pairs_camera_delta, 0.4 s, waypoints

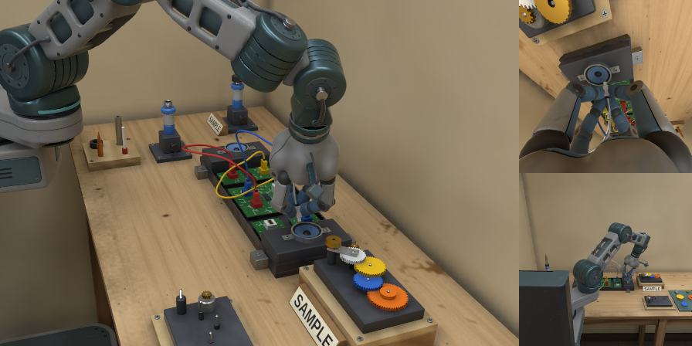R 63 48 987, -5 69 73, -75 -51 43, 4, tips 0 -13 156, 17 0 158, 0 10 156, -9 0 156. Base. Camera 1359, 3 -89 -45

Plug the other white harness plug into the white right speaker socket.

position x=-39 y=-3 z=+38 rotation rx=+10.3 ry=-15.6 rz=-5.2 grip=-4 thumb thumb_x=+0 thumb_y=+13 thumb_z=-8 index index_x=-24 index_y=+0 index_z=-14 middle middle_x=+0 middle_y=-20 middle_z=-13 ring ring_x=+19 ring_y=+0 ring_z=-12 | base forward=+0 left=+0 turn_left=+0.0
